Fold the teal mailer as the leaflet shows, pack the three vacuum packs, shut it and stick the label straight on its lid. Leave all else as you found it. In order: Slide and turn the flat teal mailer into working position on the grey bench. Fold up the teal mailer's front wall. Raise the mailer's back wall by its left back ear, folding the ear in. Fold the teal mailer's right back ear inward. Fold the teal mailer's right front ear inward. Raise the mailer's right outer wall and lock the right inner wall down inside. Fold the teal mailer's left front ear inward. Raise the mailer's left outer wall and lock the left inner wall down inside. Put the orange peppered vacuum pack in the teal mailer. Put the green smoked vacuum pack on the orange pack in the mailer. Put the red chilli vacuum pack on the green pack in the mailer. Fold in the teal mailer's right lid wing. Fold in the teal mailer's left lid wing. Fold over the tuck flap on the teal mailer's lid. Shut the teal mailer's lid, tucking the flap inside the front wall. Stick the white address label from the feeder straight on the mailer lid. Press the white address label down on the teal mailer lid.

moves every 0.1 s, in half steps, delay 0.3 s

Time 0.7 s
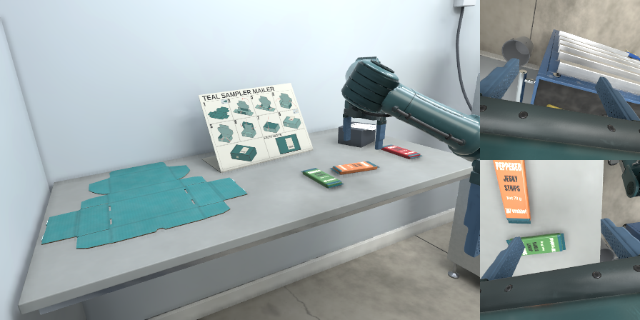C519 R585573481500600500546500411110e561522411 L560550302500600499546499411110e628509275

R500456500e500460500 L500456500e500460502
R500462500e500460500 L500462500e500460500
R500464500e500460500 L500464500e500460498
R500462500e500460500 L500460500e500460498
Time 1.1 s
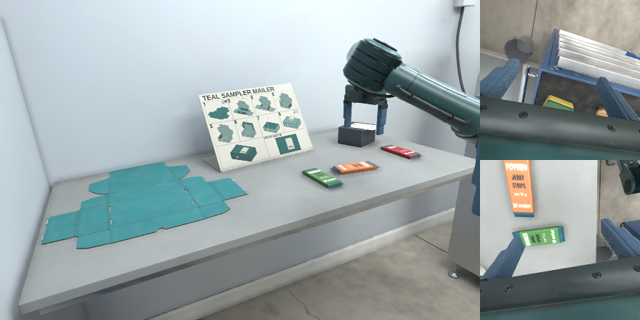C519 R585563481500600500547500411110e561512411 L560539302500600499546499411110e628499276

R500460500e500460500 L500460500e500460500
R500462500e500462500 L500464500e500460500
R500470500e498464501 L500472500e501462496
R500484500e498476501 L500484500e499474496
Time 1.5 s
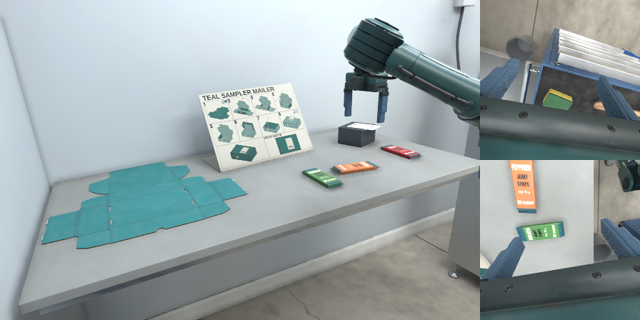C519 R585554481500600500546500411110e561503411 L560531302500600499546499411110e628491276

hold
hold
R500500500
hold
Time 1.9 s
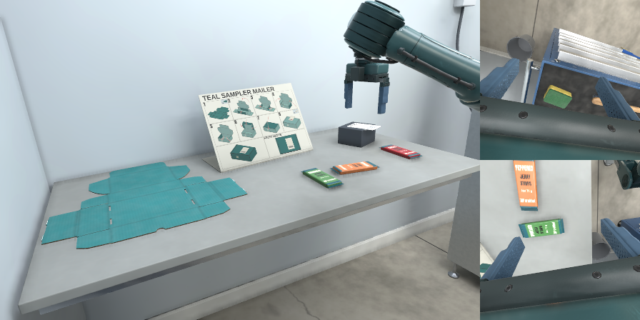C519 R585550481500600500546500411110e561498411 L560527302500600499546499411110e628485275

hold
B502498495
B508495484
B516490470
B523484456
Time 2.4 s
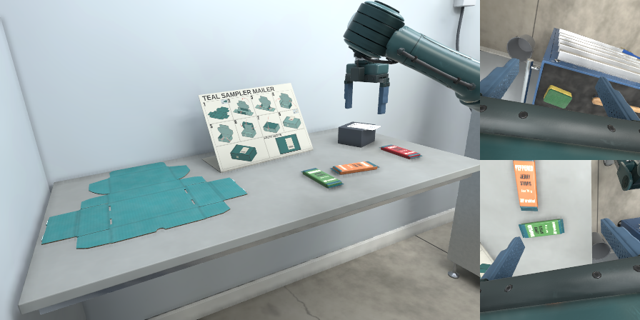C519 R586550482500600500546501411110e561498411 L559527303500600499546500411110e628485275

B529479444
B533476435
B535475430
B536474427
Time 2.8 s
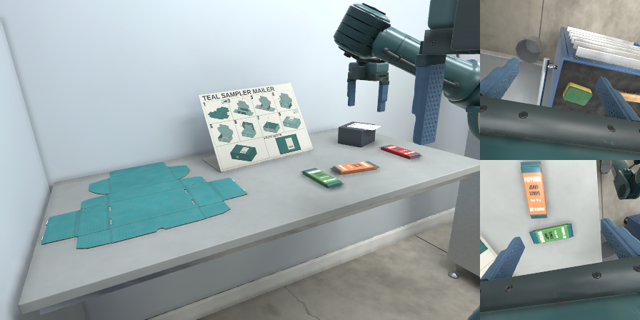C519 R591550492500600501535501406110e557498425 L542527318500600499535500406110e607485282

B536473427
B534474430
B531477436
B527481446
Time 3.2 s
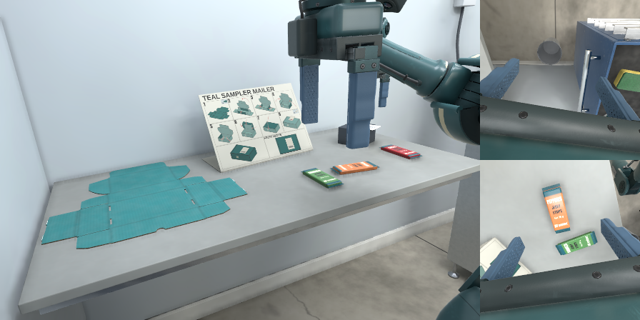C519 R602550509500600500514500401110e555498451 L517527349500600499514499401110e573485301

B522485457
B515490470
B508495485
B504499492
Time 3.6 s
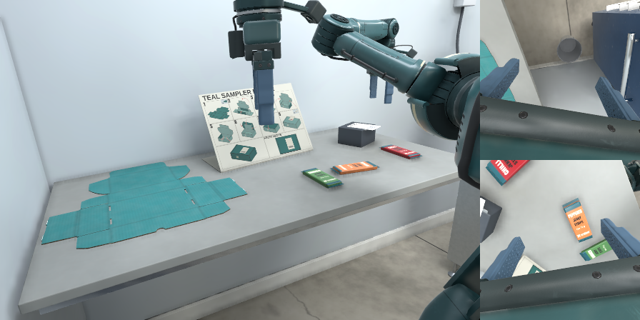C519 R614550521500600500497500400110e558498471 L503527377500600499497499400110e550485320

B508500486
B518499472
B528498457
B535498445
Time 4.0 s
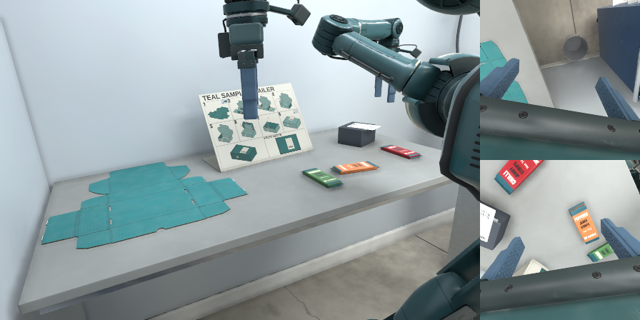C519 R618550522500600501492501400110e559498475 L501526383499600500492500400110e544485324

B540497436
B544496430
B546496427
B546496428
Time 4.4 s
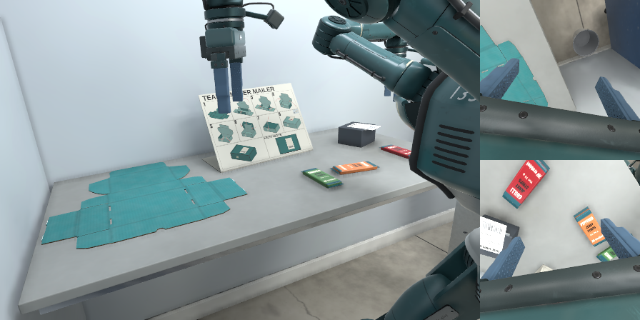C519 R626550523500600500477500403110e562498486 L490527404499600500477499403110e524485339

B543496431
B539496437
B534497445
B527498457
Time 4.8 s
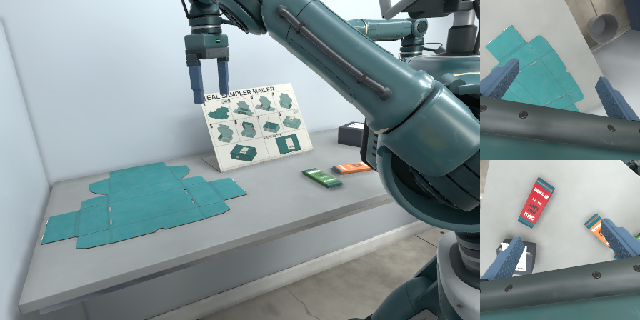C519 R639550523500600500457500410110e568498500 L480527436500600500457499410110e499485365

B518499470
B509500485
hold
hold
